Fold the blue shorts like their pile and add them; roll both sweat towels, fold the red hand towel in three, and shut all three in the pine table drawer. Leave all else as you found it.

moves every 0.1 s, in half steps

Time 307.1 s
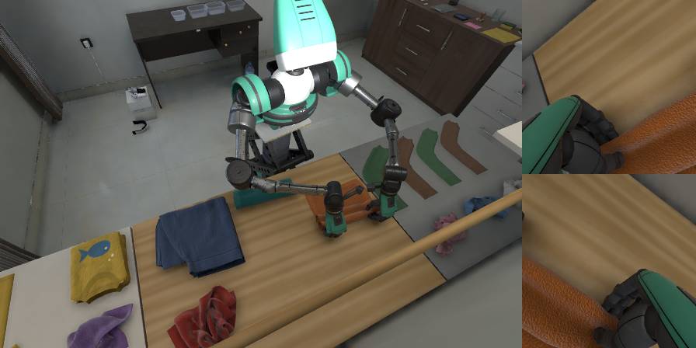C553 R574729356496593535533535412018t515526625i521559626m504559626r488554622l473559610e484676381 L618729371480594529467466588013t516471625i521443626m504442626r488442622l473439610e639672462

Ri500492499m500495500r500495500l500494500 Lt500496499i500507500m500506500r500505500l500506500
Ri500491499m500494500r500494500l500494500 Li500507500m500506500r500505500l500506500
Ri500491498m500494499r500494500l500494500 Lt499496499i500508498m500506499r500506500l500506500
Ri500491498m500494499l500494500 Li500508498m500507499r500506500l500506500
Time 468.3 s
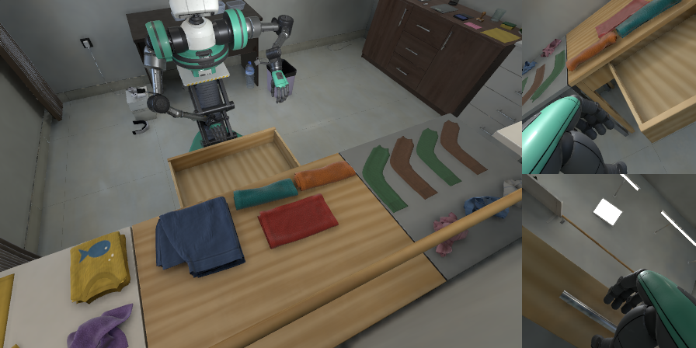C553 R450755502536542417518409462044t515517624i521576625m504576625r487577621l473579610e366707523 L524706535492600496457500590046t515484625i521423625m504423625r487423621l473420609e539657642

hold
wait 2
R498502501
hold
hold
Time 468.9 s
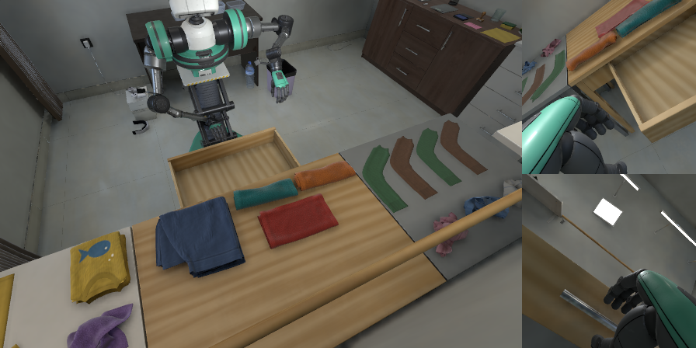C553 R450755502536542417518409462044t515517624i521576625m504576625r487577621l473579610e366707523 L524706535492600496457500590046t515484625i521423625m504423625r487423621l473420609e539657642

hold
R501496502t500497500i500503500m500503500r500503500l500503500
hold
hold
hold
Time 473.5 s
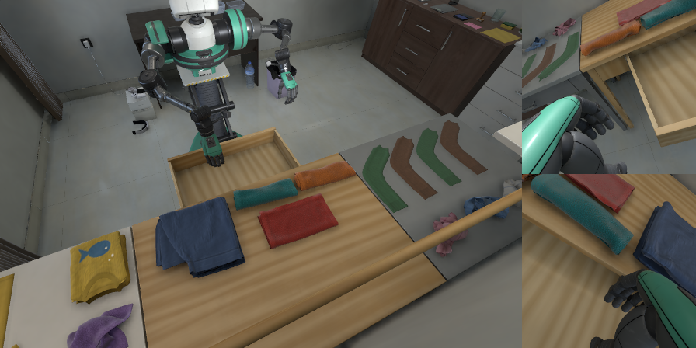C553 R455710433499596529534528410050t515514624i521579625m504579625r487580621l473582610e382660496 L536707534481598493442495581046t515484625i521423625m504423625r487423621l473420609e538662643

L546512496496478518500e493532498
L547514493495478521500e494534495
L546516491497478522500e494536489
L543520488496478525500e495540484
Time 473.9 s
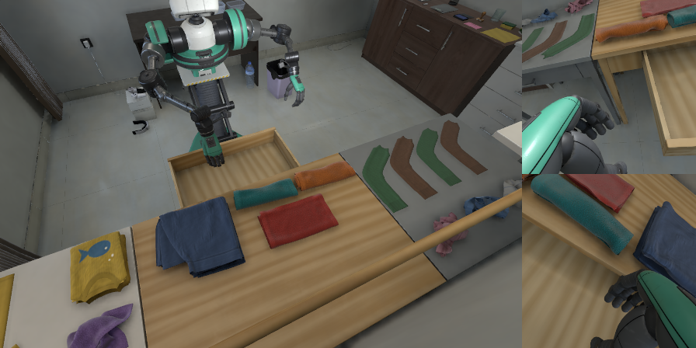C553 R455710433499596529533528410050t515514624i521579625m504579625r487580621l473582610e382660496 L545710532468594486431487571046t515484625i521423625m504423625r487423621l473420609e537669642

L536522481493478528500e494542482
L529524476494480529500e495542474
L523524468495482531500e497542465
L516524461494484532500e498540457
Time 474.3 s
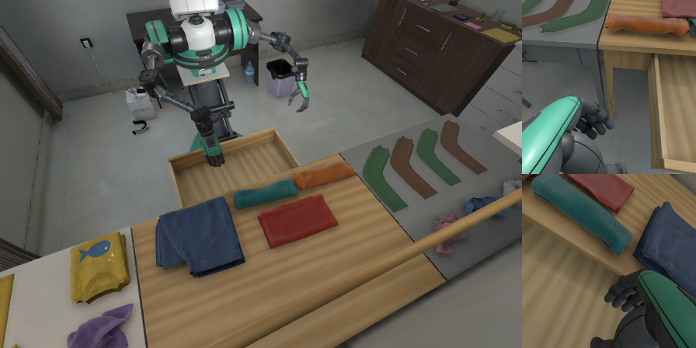C553 R455710433499596529533528410050t515514624i521579625m504579625r487580621l473582610e382659496 L550715526450584477426473562046t515484625i521423625m504423625r487423621l473420609e536677636

L507524452494486532500e499538451
L498520444494490532500e500534443
L493516436495494531500e501530437
L487512428494496529500e501524430
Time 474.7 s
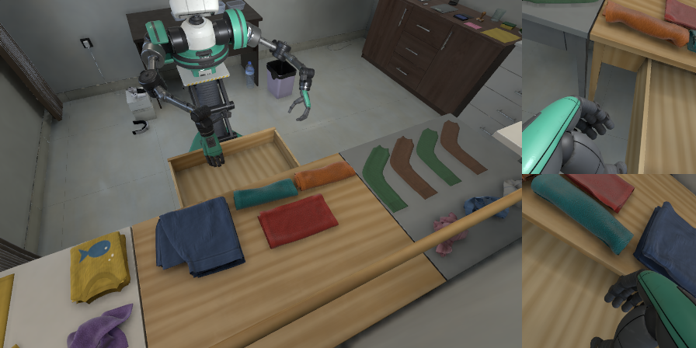C553 R455710433499596529534528410050t515514624i521579625m504579625r487580621l473582610e382660496 L549719513434569471431458558046t515484625i521423625m504423625r487423621l473420609e536685624

L481510420495500524500e499520421
R500498500 L476510411493506518500e495516412
L469512401493512510500e490512403
L459514391491518502500e485506395
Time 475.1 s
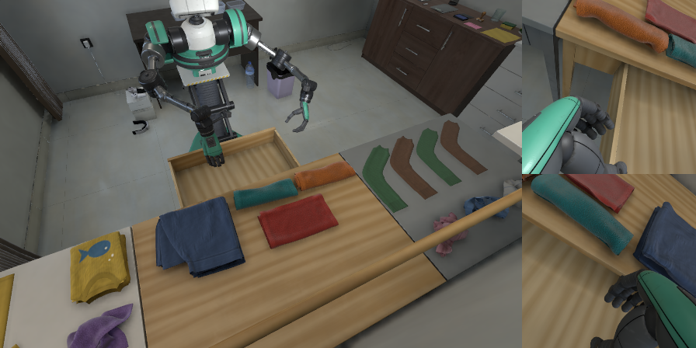C553 R455710433499596529534528410050t515514624i521579625m504579625r487580621l473582610e382660496 L543721494424559473440452564046t515484625i521423625m504423625r487423621l473420609e535688606

L450512385491524492500e477498388
L441506382490528483500e469486384
L431500382488532474500e462476381
L425492389489536468500e456464386
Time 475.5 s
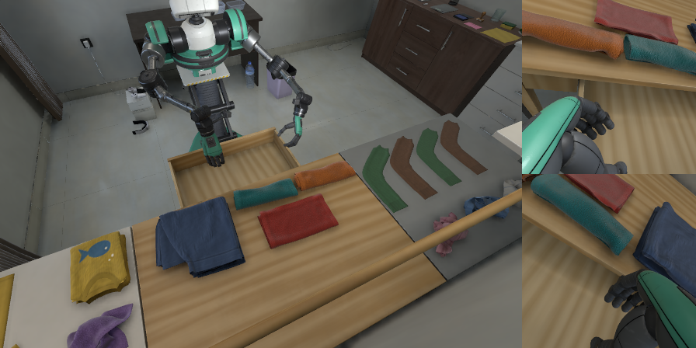C553 R455710433499596529533528410050t515514624i521579625m504579625r487580621l473582610e382659496 L530723470427567485451464580046t515484625i521423625m504423625r487423621l473420609e528686580

L423484398493536463500e452454391
L424478410496536461500e448446402
L423474423500534463500e444442410
L426474440506528464500e440442422
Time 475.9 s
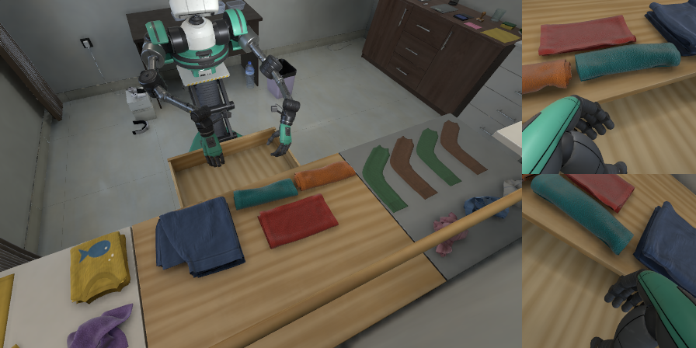C553 R455710433499596529534528410050t515514624i521579625m504579625r487580621l473582610e382660496 L516719454442582500465476590046t515484625i521423625m504423625r487423621l473420609e517674559

L431476457511522464500e441444437
L439476471513516468500e442448448
L449480481515512469500e445456459
L458480486513506473500e449460468
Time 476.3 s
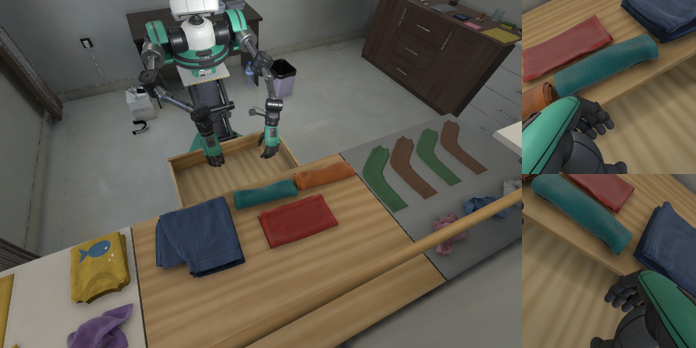C553 R455710433499596529534528410050t515514624i521579625m504579625r487580621l473582610e382660496 L503715447467593515471474592046t515484625i521423625m504423625r487423621l473420609e504663547

L467482492512502476500e455468476
L475482496510502480500e461474481
L483486500508500484500e471482487
L490486500505498486500e480486490
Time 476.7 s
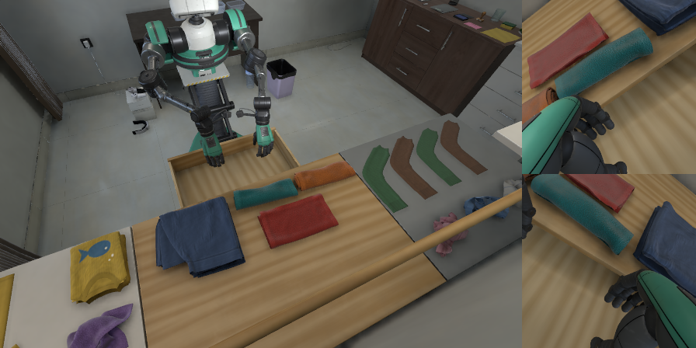C553 R455710433499596529534528410050t515514624i521579625m504579625r487580621l473582610e382660496 L499711446480595522467473590046t515484625i521423625m504423625r487423621l473420609e496658543

L493490500e488492494
L496496501500500497500e494498495
Le498498497
hold
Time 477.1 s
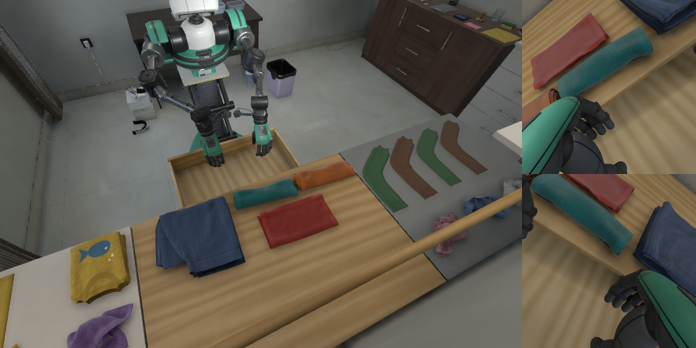C553 R455710433499596529534528410050t515514624i521579625m504579625r487580621l473582610e383659496 L499711446482596522466473590046t515484625i521423625m504423625r487423621l473420609e494657542

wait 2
B501500500
B505501500
B509501500
B514502500
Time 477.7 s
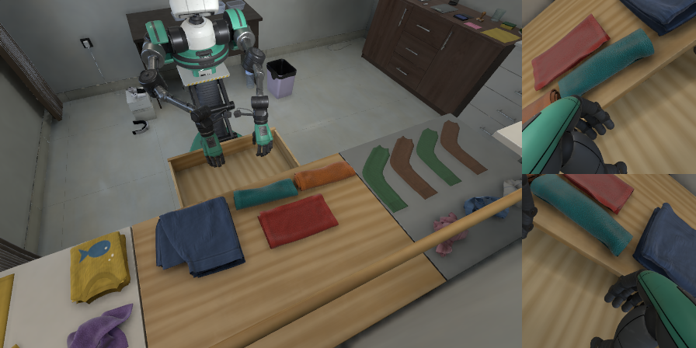C553 R456710432499596529534528410050t515514624i521579625m504579625r487580621l473582610e384659495 L499710445482596522466473590046t515484625i521423625m504423625r487423621l473420609e495656541

B518502500
B522503500
B526503500
B529504500
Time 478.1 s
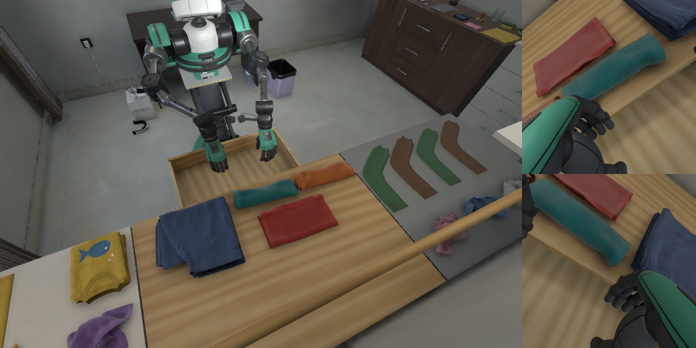C553 R460710424499596529534528410050t515514624i521579625m504579625r487580621l473582610e388659487 L504710437482596522466473590046t515484625i521423625m504423625r487423621l473420609e500657533

B531504500
B533505500
L500500500 B535505500
B536505500
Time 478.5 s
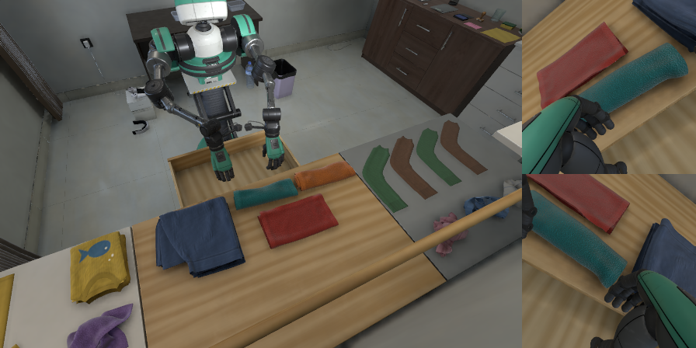C553 R468710412499596529533528410050t515514624i521579625m504579625r487580621l473582610e395659475 L511710425482596522466473590046t515484625i521423625m504423625r487423621l473420609e507656521

B536505501
B536505501
B535505500
B533504500
